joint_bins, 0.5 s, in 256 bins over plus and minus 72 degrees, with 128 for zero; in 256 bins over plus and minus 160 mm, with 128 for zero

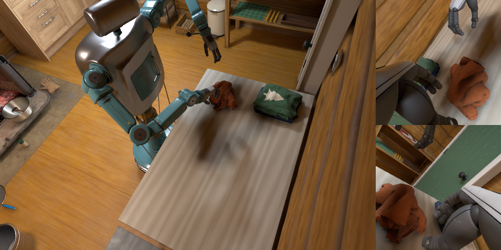R joints 57 21 -70 98 51 -46 7, 463 74 169, 12 26 -96, 43 86 28, 37, tips 15 20 124, 21 72 125, 4 72 126. L joints 12 102 -27 137 64 -35 33, 360 321 223, 0 0 -100, -91 42 0, 60, tips 15 -9 124, 21 -84 125, 4 -85 125. Torso joints 371. Base. Camera 824 -700 1223, -32 45 -83, 90 43 -11

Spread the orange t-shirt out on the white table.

125 113 125 103 137 154 108 28 129 138 126 128 120 127 128 123 127 128 128 128 128 128 128 128 158 128 128 128 128 128 128 128 128 128 128 128 128 128
